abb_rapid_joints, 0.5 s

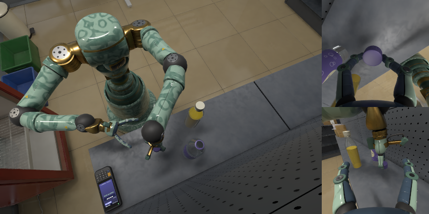R joints 88 55 -77 121 44 -13 131, 470 -21 181, 56 83 -7, 83 -56 0, 83, tips 0 -50 96, 0 50 97. L joints 116 14 -102 62 104 -85 89, 538 36 108, 11 -3 -99, -74 -68 -6, 23, tips 0 13 94, 0 -21 96. Torso joints 219. Camera 635 19 750, -35 15 -92, 40 92 0
T_ROB_R: MoveAbsJ [87.9,55.1,-77.2,120.6,43.7,-13.0,131.4], vmax, fine, tool0;
T_ROB_R: g_MoveTo 83.2;
T_ROB_R: Set_thumb [0.0,-49.5,96.4];
T_ROB_R: Set_index [0.0,49.8,96.6];
T_ROB_L: MoveAbsJ [115.8,13.6,-101.6,61.6,103.7,-85.1,89.0], vmax, fine, tool0;
T_ROB_L: g_MoveTo 23.3;
T_ROB_L: Set_thumb [0.0,13.0,93.6];
T_ROB_L: Set_index [0.0,-21.2,96.4];
Set_torso [219.5];

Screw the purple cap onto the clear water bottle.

T_ROB_R: MoveAbsJ [87.0,34.6,-76.4,103.0,37.0,-16.0,133.2], vmax, fine, tool0;
T_ROB_R: Set_thumb [0.0,-49.4,96.9];
T_ROB_R: Set_index [0.0,49.6,96.7];
T_ROB_L: MoveAbsJ [131.5,19.4,-101.6,60.9,110.4,-94.5,114.4], vmax, fine, tool0;
T_ROB_L: g_MoveTo 8.7;
T_ROB_L: Set_thumb [0.0,-18.0,70.6];
T_ROB_L: Set_index [0.0,24.8,44.5];
